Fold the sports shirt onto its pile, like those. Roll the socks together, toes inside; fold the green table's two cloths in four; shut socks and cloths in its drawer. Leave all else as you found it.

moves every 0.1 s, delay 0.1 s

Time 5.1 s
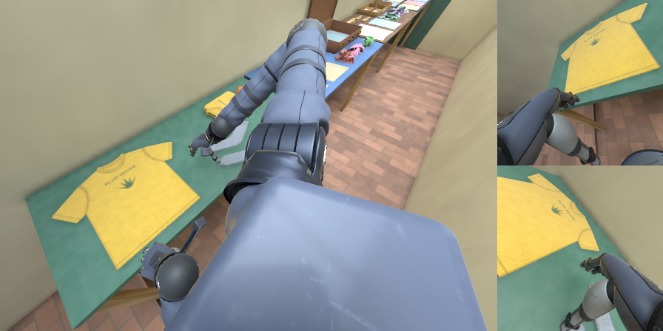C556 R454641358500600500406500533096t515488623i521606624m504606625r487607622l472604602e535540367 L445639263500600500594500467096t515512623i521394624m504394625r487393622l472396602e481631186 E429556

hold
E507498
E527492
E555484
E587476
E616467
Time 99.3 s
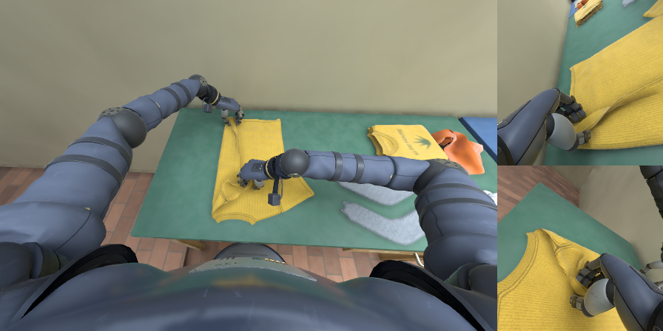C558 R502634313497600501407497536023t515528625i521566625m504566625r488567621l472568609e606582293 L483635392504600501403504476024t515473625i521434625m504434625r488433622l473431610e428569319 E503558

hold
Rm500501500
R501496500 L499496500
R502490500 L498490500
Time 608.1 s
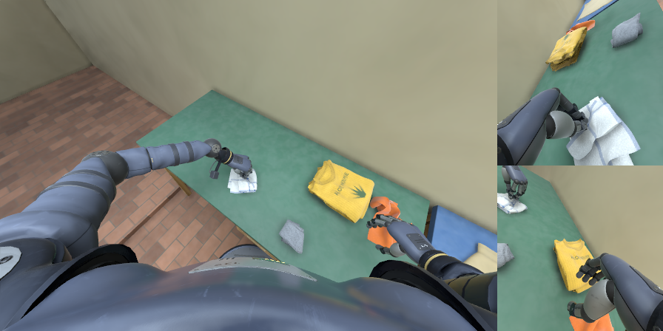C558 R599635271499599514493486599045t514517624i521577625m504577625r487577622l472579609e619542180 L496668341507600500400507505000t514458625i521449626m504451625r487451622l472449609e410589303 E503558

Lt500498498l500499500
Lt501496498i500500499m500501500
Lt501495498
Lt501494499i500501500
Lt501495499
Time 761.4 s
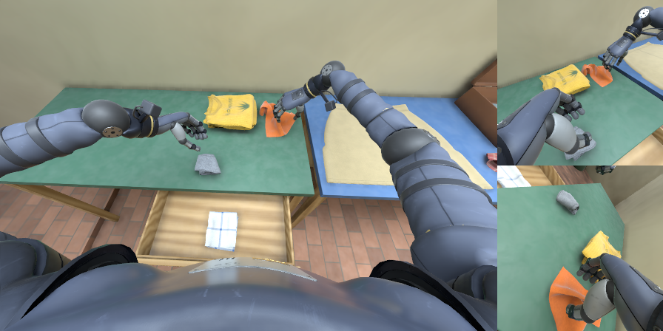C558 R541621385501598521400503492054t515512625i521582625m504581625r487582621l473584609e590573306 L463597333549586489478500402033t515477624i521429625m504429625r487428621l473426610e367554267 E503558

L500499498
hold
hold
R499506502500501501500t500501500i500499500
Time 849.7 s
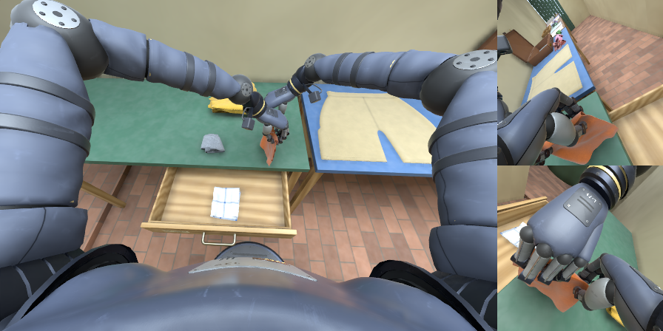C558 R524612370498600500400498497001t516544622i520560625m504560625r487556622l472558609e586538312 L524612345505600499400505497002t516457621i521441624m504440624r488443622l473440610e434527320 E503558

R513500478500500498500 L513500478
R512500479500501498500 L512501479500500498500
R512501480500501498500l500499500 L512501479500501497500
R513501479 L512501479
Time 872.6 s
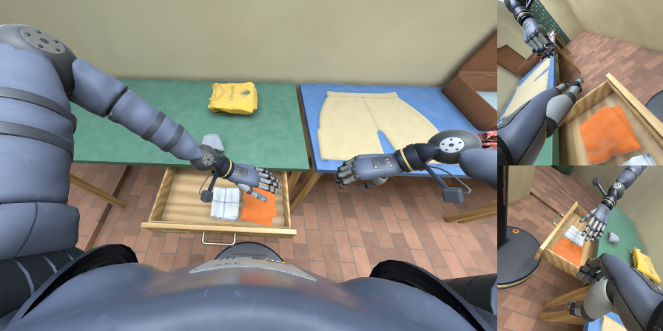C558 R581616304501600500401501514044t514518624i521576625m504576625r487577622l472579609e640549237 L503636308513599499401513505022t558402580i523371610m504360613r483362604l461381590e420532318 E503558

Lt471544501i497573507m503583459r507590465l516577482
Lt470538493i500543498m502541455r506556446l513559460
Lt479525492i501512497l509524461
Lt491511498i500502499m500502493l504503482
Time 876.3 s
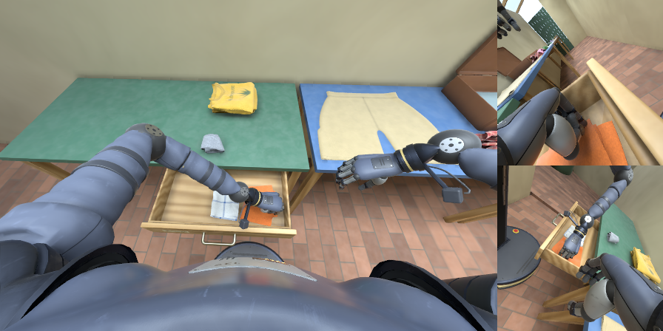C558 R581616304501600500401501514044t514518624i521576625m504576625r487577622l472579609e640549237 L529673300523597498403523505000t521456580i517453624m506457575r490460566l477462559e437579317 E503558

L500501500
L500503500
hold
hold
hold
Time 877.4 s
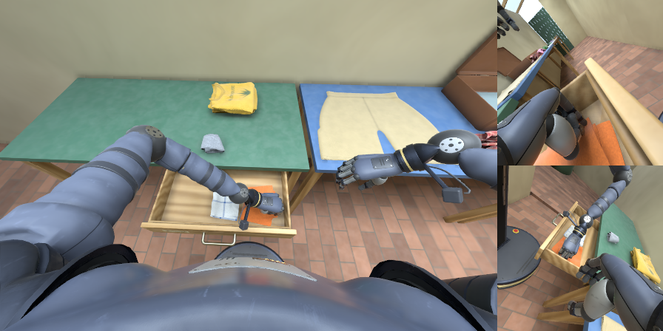C558 R581616304501600500401501514044t514518624i521576625m504576625r487577622l472579609e640549237 L529674299523597499403523505000t521456580i517452625m506457575r490460566l477462559e436580316 E503558

L499501496i499499500
L499501496
L499501495
L499501496i500501500
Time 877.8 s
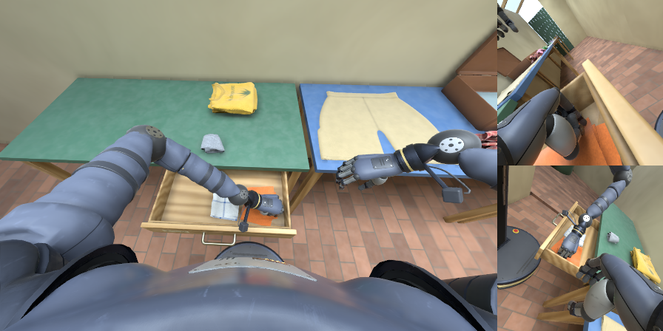C558 R581616304501600500401501514044t514518624i521576625m504576625r487577622l472579609e640549237 L528674298523597499403523505000t521456580i517451625m506457575r490460566l477462559e437580316 E503558

L499501497i500502500
hold
hold
hold
L499501498
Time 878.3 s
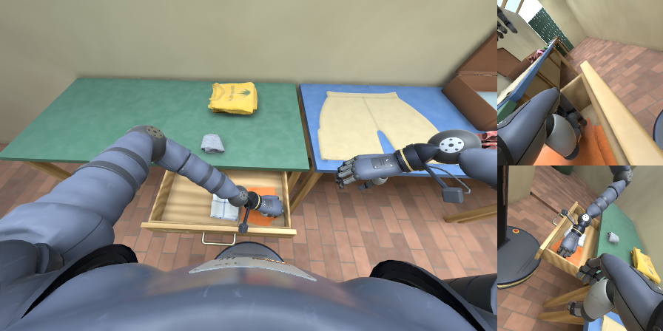C558 R581616304501600500401501514044t514518624i521576625m504576625r487577622l472579609e640549237 L528674297523597499403523505000t521456580i517452625m506457575r490460566l477462559e437580316 E503558

L499501497
L499501496
L498501496
L498501496
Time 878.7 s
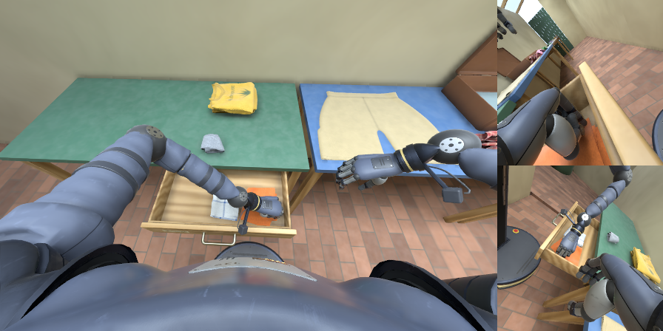C558 R581616304501600500401501514044t514518624i521576625m504576625r487577622l472579609e640549237 L528674296523597499403523505000t521456580i517452625m506457575r490460566l477462559e437580316 E503558

L499501496
L499501496e497504498
L499501496e496505498
Li500501499
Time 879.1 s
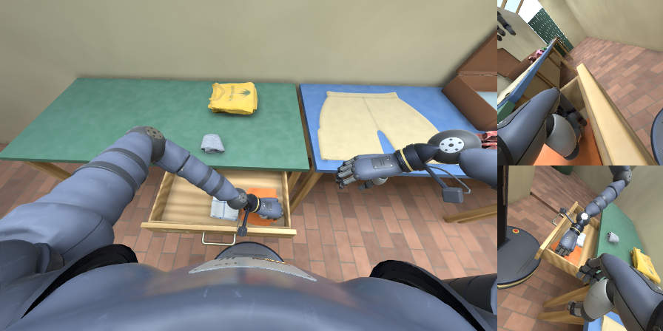C558 R581616304501600500401501514044t514518624i521576625m504576625r487577622l472579609e640549237 L527674294523597499403523505000t521456580i517452624m506457575r490460566l477462559e436580316 E503558

hold
hold
L499501499i500504499
L499501498498500500500i501505498
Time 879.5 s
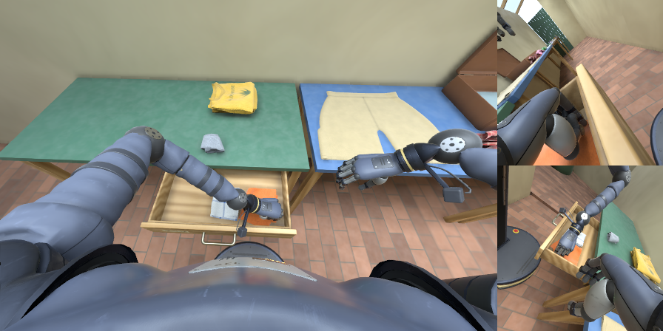C558 R581616304501600500401501514044t514518624i521576625m504576625r487577622l472579609e640549237 L527674294523597499403523505000t521456580i517453624m506457575r490460566l477462559e435580316 E503558

L499501498495500500500i501507498
L499501498494500501500i500503498
L499501498494500501500i500503499
L500501498494500500500
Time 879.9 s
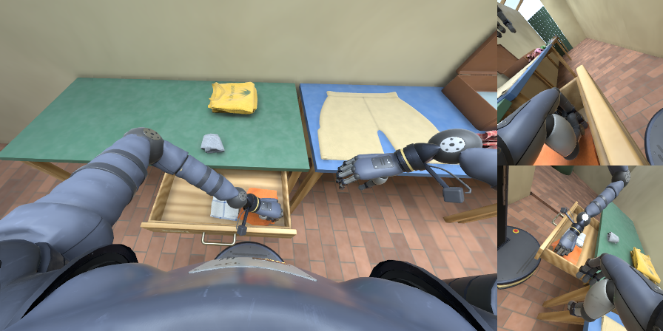C558 R581616304501600500401501514044t514518624i521576625m504576625r487577622l472579609e640549237 L527674293522597492403523504000t521456580i518458622m506457575r490460566l477462559e435581316 E503558

L500500498494500500500i500499500
L500500497494500500500
L500500498495500500500
L500500499497500500500i499498501
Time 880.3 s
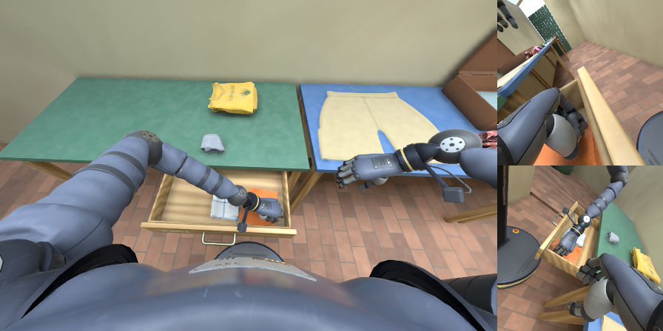C558 R581616304501600500401501514044t514518624i521576625m504576625r487577622l472579609e640549237 L527674292522596484403523502000t521456580i518458622m506457575r490460566l477462559e433583315 E503558

hold
Li499500500
Li500501499
hold
L500500502i500501500
L501500505i499496502
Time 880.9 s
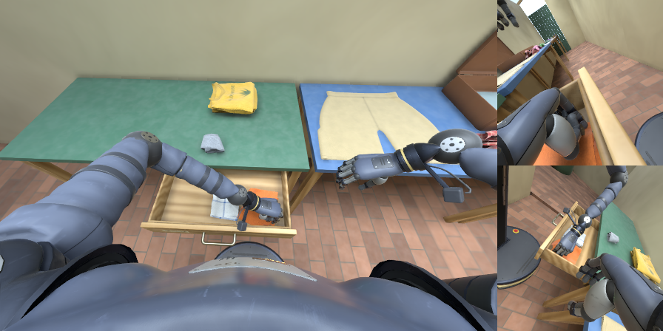C558 R581616304501600500401501514044t514518624i521576625m504576625r487577622l472579609e640549237 L527674291522596482403523501000t521456580i518458622m506457575r490460566l477462559e433583314 E503558

L502500507i499495503
L502500507i499494502
L502500507
L502501507
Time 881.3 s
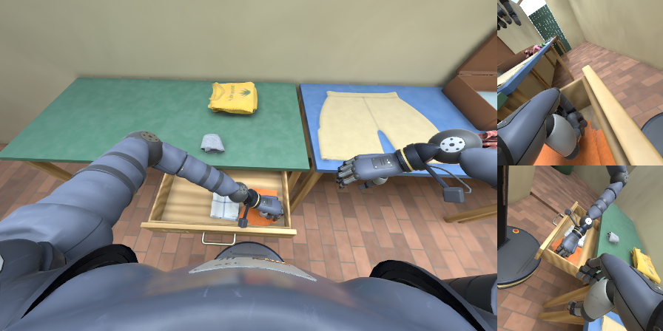C558 R581616304501600500401501514044t514518624i521576625m504576625r487577622l472579609e640549237 L528674294522596482403523501000t521456580i517453624m506457575r490460566l477462559e433583314 E503558

L502501507i500498501
L502500507
L501500506503500500500
L501500505506500500500
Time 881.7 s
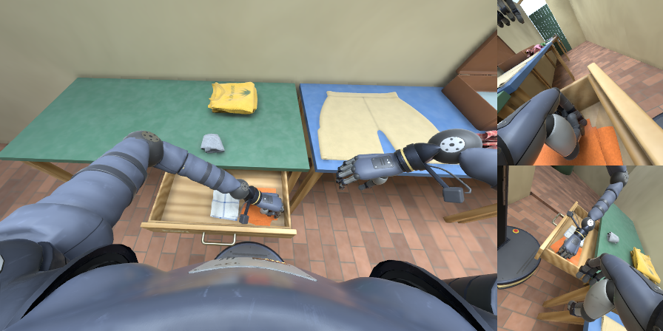C558 R581616304501600500401501514044t514518624i521576625m504576625r487577622l472579609e640549237 L529674297522596482403523501000t521456580i517451625m506457575r490460566l477462559e434583315 E503558

L501500505508500500500
L500500505508500499500i499500499
L500501505508500499500i500501499
L500501505507500500500i500503499
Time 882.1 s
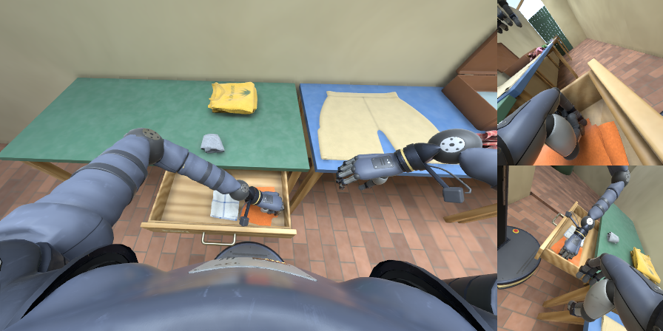C558 R581616304501600500401501514044t514518624i521576625m504576625r487577622l472579609e640549237 L529674300523597493403523504000t521456580i517452624m506457575r490460566l477462559e434582315 E503558

L501500503505500500500
Li500504499
L500501500i500504498
hold
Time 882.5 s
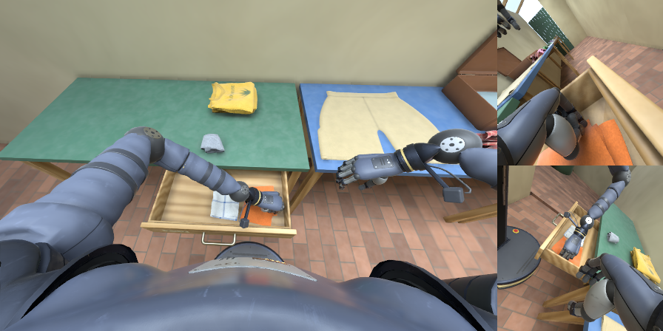C558 R581616304501600500401501514044t514518624i521576625m504576625r487577622l472579609e640549237 L529674301523597499403523505000t521456580i518455624m506457575r490460566l477462559e435581316 E503558

Li500503498
Li501504498
hold
Li501504499
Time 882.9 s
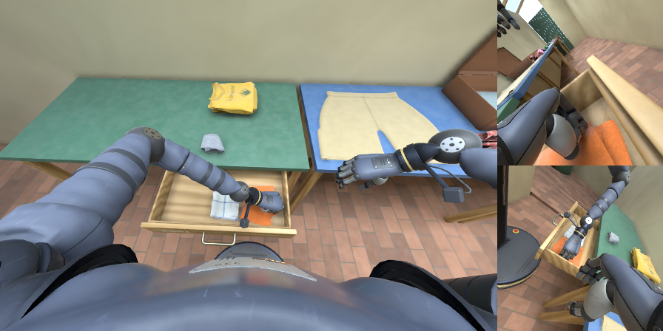C558 R581616304501600500401501514044t514518624i521576625m504576625r487577622l472579609e640549237 L529674301523597499403523505000t521456580i519459621m506457575r490460566l477462559e435581316 E503558

hold
hold
L500500502
L500500505i500502499
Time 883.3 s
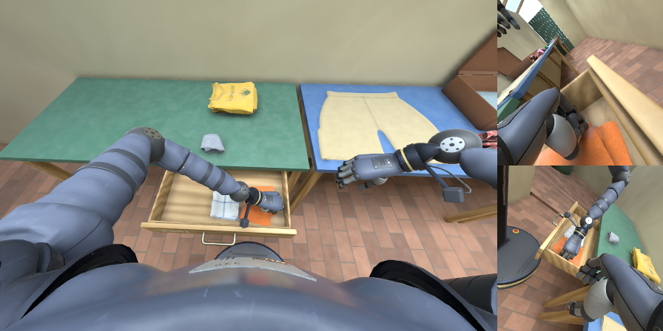C558 R581616304501600500401501514044t514518624i521576625m504576625r487577622l472579609e640549237 L529674301523597499403523505000t521456580i519460621m506457575r490460566l477462559e435581316 E503558

L500500506i500501499
L500501506
L500501506i499498500
L500500506i498496502
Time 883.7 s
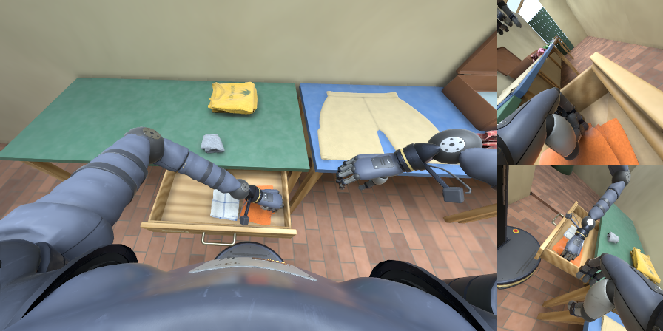C558 R581616304501600500401501514044t514518624i521576625m504576625r487577622l472579609e640549237 L529674304523597499403523505000t521456580i519462620m506457575r490460566l477462559e435581316 E503558

L500500506i498495502
L500500506
L500501506
L500501506i499499500
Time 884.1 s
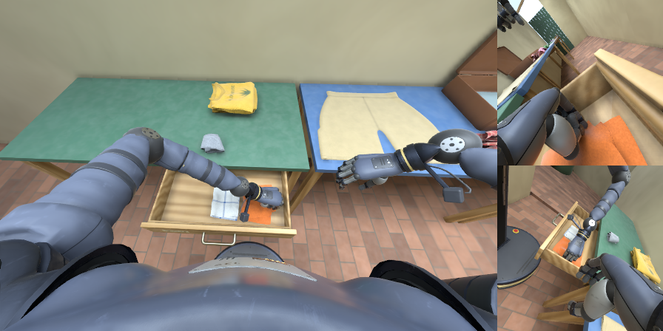C558 R581616304501600500401501514044t514518624i521576625m504576625r487577622l472579609e640549237 L529674306523597499403523505000t521456580i518458622m506457575r490460566l477462559e435581316 E503558

L500501506i499500500
L500500506i499501500
L499497503
L499494501i500502499
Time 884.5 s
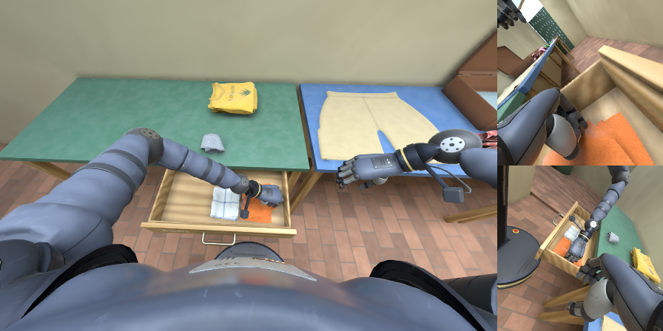C558 R581616304501600500401501514044t514518624i521576625m504576625r487577622l472579609e640549237 L529674309523597499403523505000t521456580i518458622m506457575r490460566l477462559e434581316 E503558

L499492500i499499500
L498493500i499495502
L498496500i499494503
Li499495502
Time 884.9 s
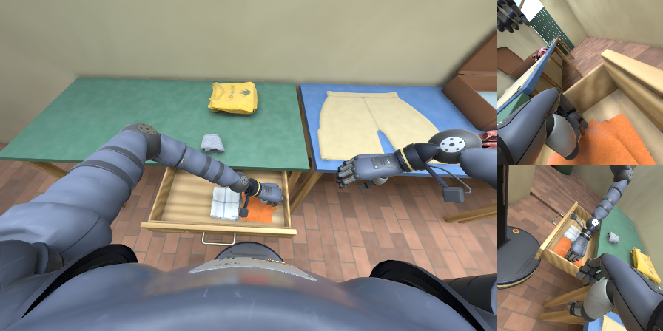C558 R581616304501600500401501514044t514518624i521576625m504576625r487577622l472579609e640549237 L528671309523597499403523505000t521456580i518455623m506457575r490460566l477462559e434578317 E503558

L500499500
hold
hold
Li500498501
L499497500
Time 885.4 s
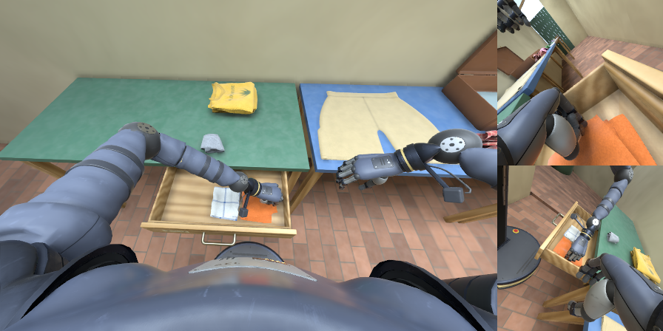C558 R581616304501600500401501514044t514518624i521576625m504576625r487577622l472579609e640549237 L528671309523597499403523505000t521456580i518455624m506457575r490460566l477462559e434578317 E503558

L495485500
L490473500
L488467500
L489469499500499501500
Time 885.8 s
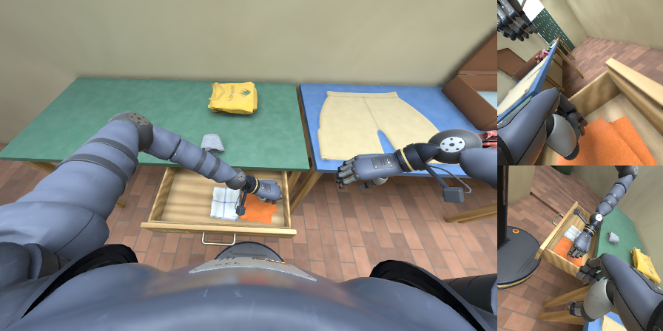C558 R581616304501600500401501514044t514518624i521576625m504576625r487577622l472579609e640549236 L525663308523597499403523505000t521456580i518453624m506457575r490460566l477462559e431572318 E503558

L494479499499493502500e504470507
L499489499498487503500
L501494499499484503500
L501495500499483504500e513489503
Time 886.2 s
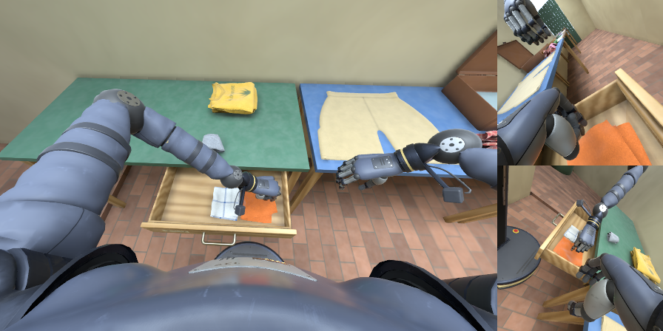C558 R581616304501600500401501514044t514518624i521576625m504576625r487577622l472579609e640549237 L523655308520598500402520492000t521456580i518453624m506457575r490460566l477462559e432560321 E503558

L500494500499484504500e508493502
L500494500499484504500e508497501
L500494500499484504500e505502500
L501494499499484504500e502504500
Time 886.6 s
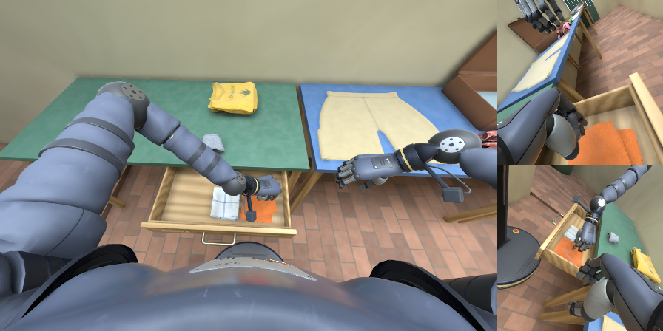C558 R581616304501600500401501514044t514518624i521576625m504576625r487577622l472579609e640549237 L523653309514599503406515468000t521456580i518453624m506457575r490460566l477462559e436557322 E503558

L501495499499483504500e502510499
L502495500500483504500e501512499
L501498499499484503500e498519497
L502500499499484501500e497525495
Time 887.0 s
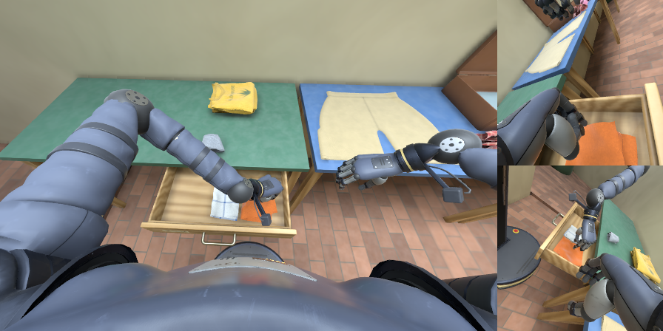C558 R581616304501600500401501514044t514518624i521576625m504576625r487577622l472579609e640549237 L523651309508600505416509446000t521456580i518453624m506457575r490460566l477462559e437560322 E503558

L502502499499484501500e497530493
L503502499499484501500e499530492
L503503500499484501500e499531490
L502502500499484500500e501530489
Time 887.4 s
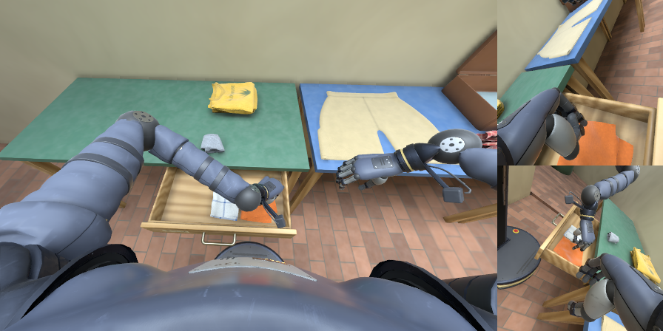C558 R581616304501600500401501514044t514518624i521576625m504576625r487577622l472579609e640549237 L524651308505600504431506428000t521456580i518453624m506457575r490460566l477462559e436572319 E503558

L502502500499484501500
L502502499499484501500
L503503499499484501500
L503503499499484501500
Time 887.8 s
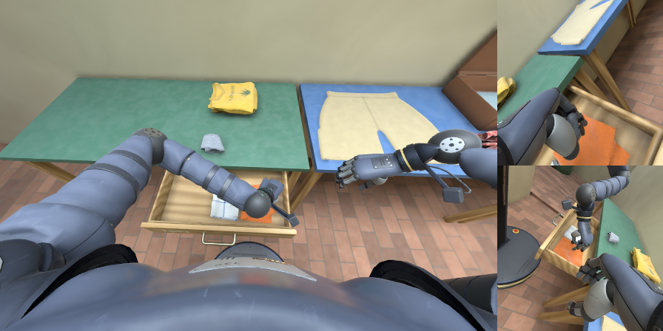C558 R581616304501600500401501514044t514518624i521576625m504576625r487577622l472579609e640549237 L525652308503600503450504413000t521456580i518453624m506457575r490460566l477462559e438582316 E503558

L503502500499484501500
L502502499499484501500
L502502499499484501500e514511494
L502502500499484501500
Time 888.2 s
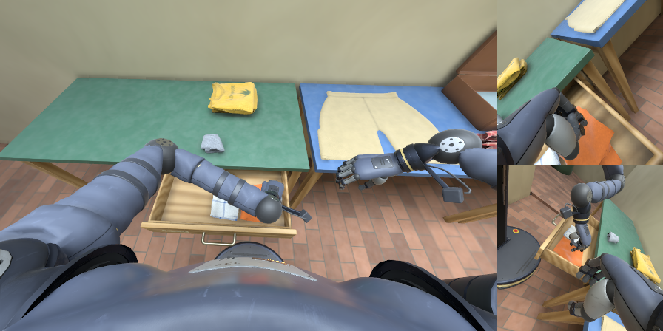C558 R581616304501600500401501514044t514518624i521576625m504576625r487577622l472579609e640549237 L526653308502600502472502404000t521456580i518453624m506457575r490460566l477462559e444588313 E503558

L503502500499484501500
L502502499499486501500
L501501499499492500500
hold
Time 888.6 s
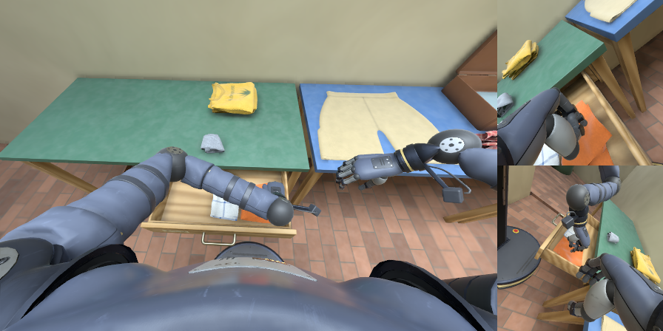C558 R581616304501600500401501514044t514518624i521576625m504576625r487577622l472579609e640549237 L527654307500600500493500400000t521456580i518453624m506457575r490460566l477462559e449593310 E503558

hold
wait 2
Lt500499503i499496501
Lt499502519i497481504
Lt497520539i497462504l501500500
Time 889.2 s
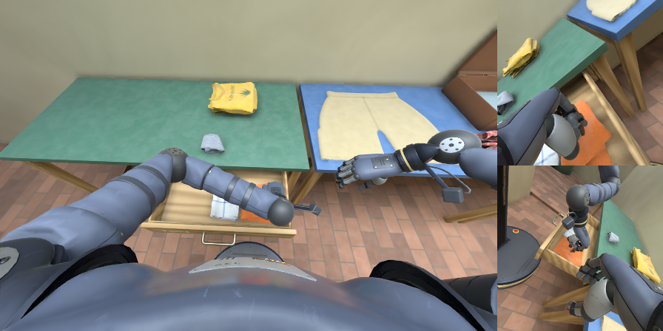C558 R581616304501600500401501514044t514518624i521576625m504576625r487577622l472579609e640549237 L527654307501600500494500400000t521456581i518452625m506457575r490460566l477462559e450594309 E503558

Lt495549540i498451500
Lt495553524i499459495
Li501475495
Lt499515498
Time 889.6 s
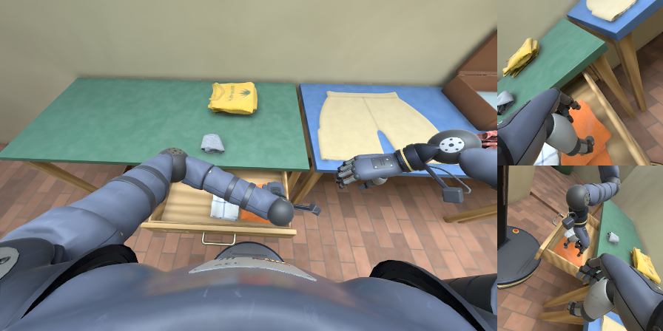C558 R581616304501600500401501514044t514518624i521576625m504576625r487577622l472579609e640549237 L527654307501600500494500400049t516495625i515405627m506457575r490460566l478461559e450594309 E503558

Lt500505499l501499500
Lt500503499
Lt500502500
Lt500499500i500501500
L501502500500498500500t500492502i500505502
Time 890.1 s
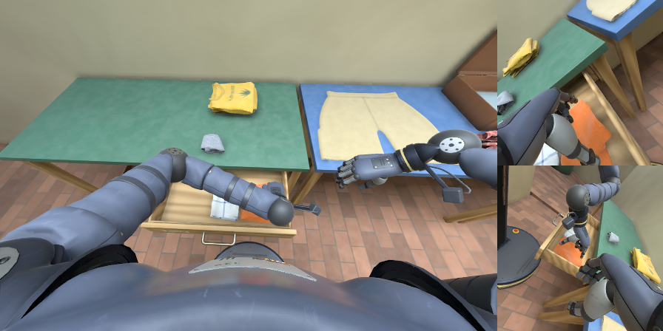C558 R581616304501600500401501514044t514518624i521576625m504576625r487577622l472579609e640549237 L527654307501600500494500400071t515512623i516394624m506457575r490460566l479461559e450594309 E503558

L501505501500496500500
L501507501500495500500t500491501i500509501e506502498
L501508501500495500500
L501508502500496500500
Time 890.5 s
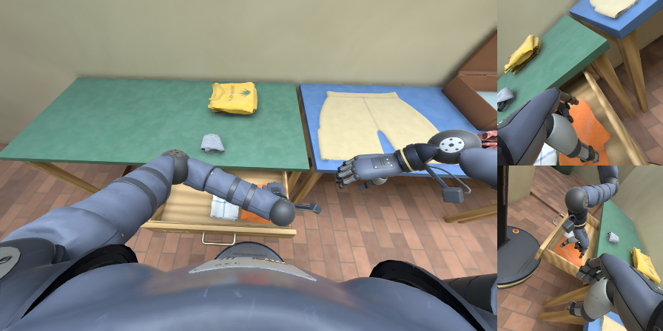C558 R581616304501600500401501514044t514518624i521576625m504576625r487577622l472579609e640549237 L527656308501600500499500400061t515504625i516400626m506457575r490460566l479461559e451595308 E503558

L501508501500496501500t500496500i500505500
L501507501500495500500t500496500i500506500
L501507501500495500500t500495500i500507500
L501508502500495500500t500495500i500505500
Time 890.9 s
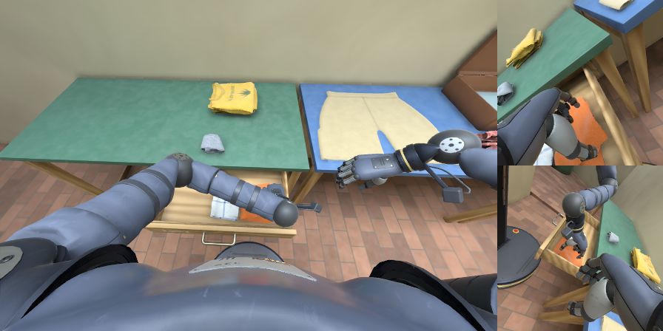C558 R581616304501600500401501514044t514518624i521576625m504576625r487577622l472579609e640549237 L528659308500600500506500400051t515499625i516408625m506457575r490460566l479461559e453597307 E503558

L501508501500495500500t500495500i500506500
L501507502501495500500t500490500i500506500
L501507502501495500500t500495500i500506500e504508493
L501510501t500490500i500505500e502510492
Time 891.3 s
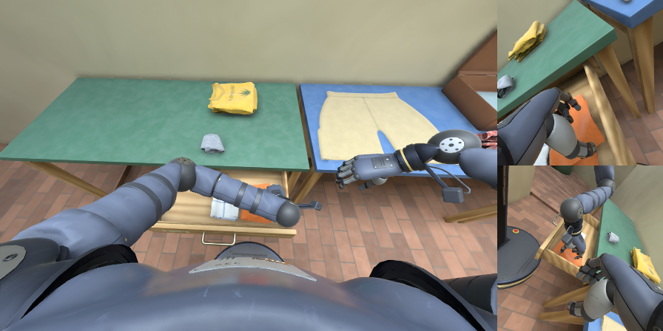C558 R581616304501600500401501514044t514518624i521576625m504576625r487577622l472579609e640549237 L528663309500600500513500401041t515492625i516416625m506457575r490460566l479461559e455599305 E503558

L501513500500499500500t500496500i500506500e500511491
L500515500t500490500e499510491
L499515500t500498500i500505500
L499511499t500497500i499505500
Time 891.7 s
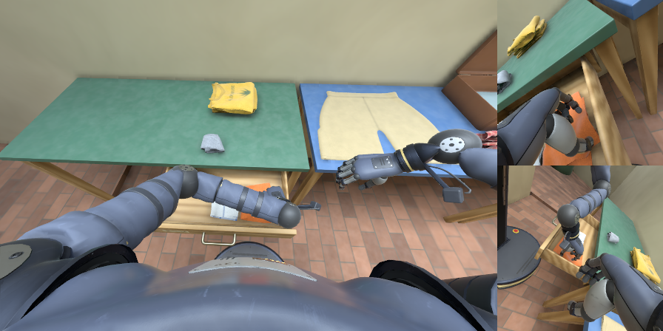C558 R581616304501600500401501514044t514518624i521576625m504576625r487577622l472579609e640549237 L529668309500600500516500401029t515484625i516423625m506457575r490460566l479461559e455603301 E503558

Lt500497500
Lt500496499m500500499r500500499
L500500500t500490498i501509498m500500497r500500497l500500498
Lt500497500i500503500m500499500r499500500l500501500
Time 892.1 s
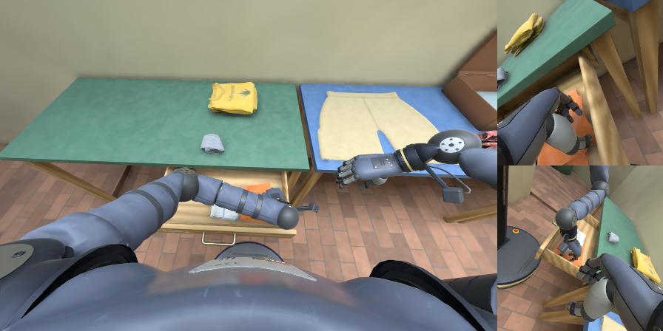C558 R581616304501600500401501514044t514518624i521576625m504576625r487577622l472579609e640549237 L528671309500600500516500401022t515479624i515427625m506457574r490460566l479461559e455604300 E503558

Lt500493499i501508499m500500499r500500499l500500499
Lt500504501i500496501m500500502r500500502l500500501
Lr500500501l500500501
Li499495501
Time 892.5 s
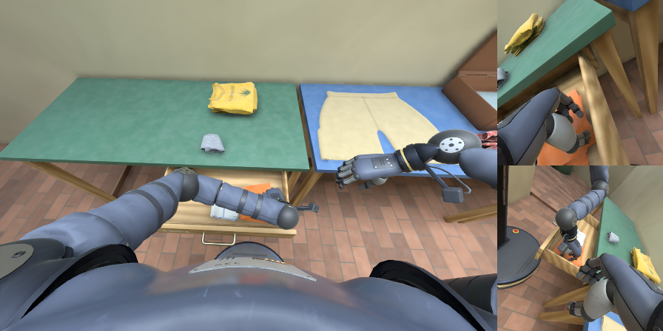C558 R581616304501600500401501514044t514518624i521576625m504576625r487577622l472579609e640549237 L528671309500600500516500401013t515473624i516433625m506457573r490460565l479461558e455604300 E503558

Lt500505500i499495500
L500501500
Lt500505500i500496500
L500502500t500504500i500496500
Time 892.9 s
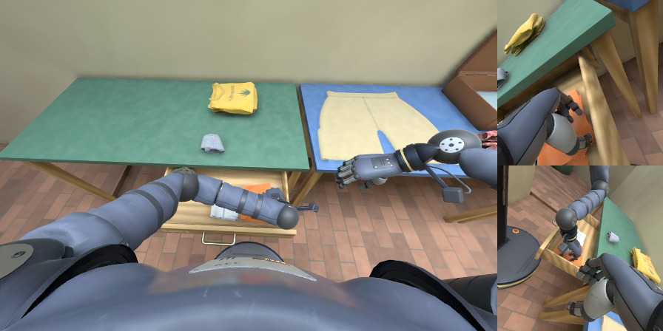C558 R581616304501600500401501514044t514518624i521576625m504576625r487577622l472579609e640549237 L528671309500600500516500401023t515480624i515426625m506457574r490460566l478461560e455604300 E503558

L500502501e499506495
L500503500t500502500e498509492
L500504500e498508492
L500504500
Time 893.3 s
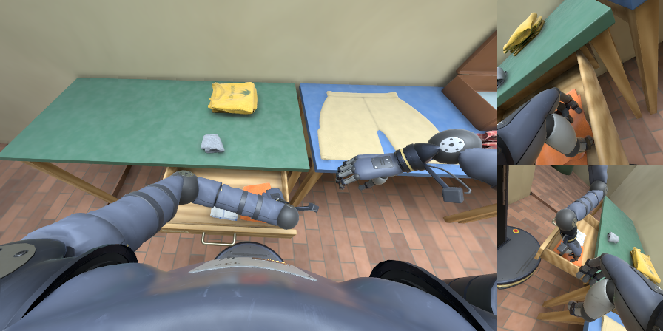C558 R581616304501600500401501514044t514518624i521576625m504576625r487577622l472579609e640549237 L528672309500600500516500401029t515484624i515422625m506457574r490460566l478461560e455606298 E503558

L499505500
L499504500
L499504500
hold
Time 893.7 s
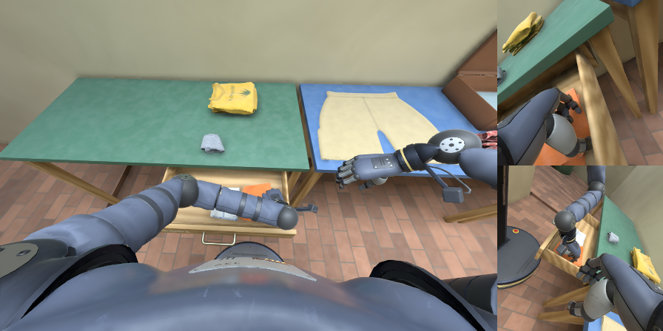C558 R581616304501600500401501514044t514518624i521576625m504576625r487577622l472579609e640549237 L529673310500600501516501401029t515484624i515423625m506457574r490460566l478461560e454608297 E503558

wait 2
L499502500t500499500i500500501
Lt500494500i500505500m500500499r500500499l501500499
L499502501t501488499i501510499m500500497r500500497l501499498
L499502502t501482497i502517497l501500497
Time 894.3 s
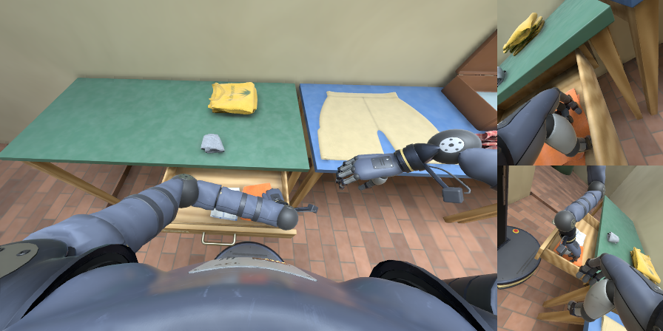C558 R581616304501600500401501514044t514518624i521576625m504576625r487577622l472579609e640549237 L529673310500600501516501401026t515481624i515424625m506457574r490460566l479461559e454608297 E503558

Lt501484497i502517497m500500497r500500497l501500497
L499502501t500491498i501511498m500500497r500500497l501500498
L499501502t500498500i500503500l500500498
Lt499503501i499497501m500500499r500500499l500499500
